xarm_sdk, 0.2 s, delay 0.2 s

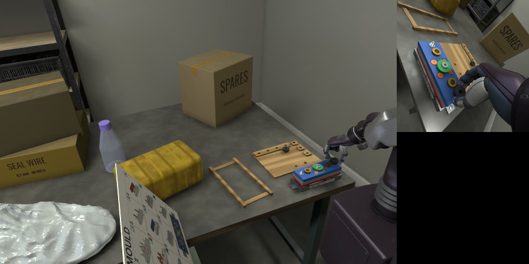R 479 -211 76, 0 0 -100, 80 60 0, 23, tips 13 16 105, 20 52 105, 5 52 106, -8 34 55, -18 33 50. Base. Camera -256 405 741, 84 -14 -52, -20 -98 -7
arm.set_servo_cartesian([478.8, -210.8, 75.8, 179.8, -0.1, 127.0])
arm.set_gripper_position(247)
arm.move_thumb(12.8, 16.3, 104.5)
arm.move_index(20.1, 52.4, 105.1)
arm.move_middle(5.5, 52.1, 106.4)
arm.move_ring(-8.0, 33.8, 55.2)
arm.move_little(-18.1, 33.2, 49.8)
base.move(0.0, 0.0, 0.0)

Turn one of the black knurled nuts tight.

arm.set_servo_cartesian([478.3, -211.2, 75.5, 179.8, -0.1, 127.0])
arm.set_gripper_position(61)
arm.move_thumb(13.3, 30.3, 101.5)
arm.move_index(18.9, 45.4, 103.0)
arm.move_middle(4.9, 46.4, 102.8)
arm.move_ring(-8.0, 33.8, 54.2)
arm.move_little(-17.9, 33.3, 49.1)
